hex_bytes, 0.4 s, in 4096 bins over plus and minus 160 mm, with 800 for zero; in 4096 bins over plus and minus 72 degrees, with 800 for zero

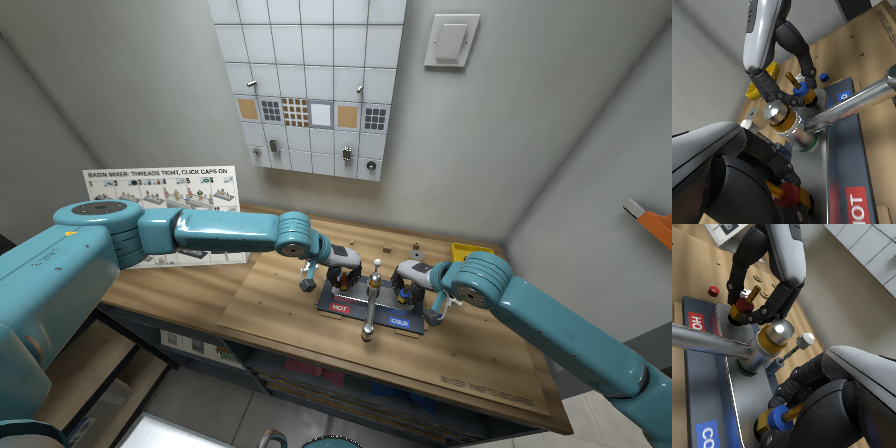R 168 498 290, 0 100 0, -44 0 90, 17, tips 14 31 124, 24 63 125, 6 63 125. L 21 498 326, -1 100 0, -93 -1 -37, 16, tips 16 -30 124, 24 -61 125, 5 -62 125. Base. Camera 577, 0 67 74, 100 0 0

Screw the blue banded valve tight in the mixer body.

7FF8037FF7FE7FAB76FB38008008008008008008008008007F77FB8048027F7B84FC1800800800800800800800800800800800800
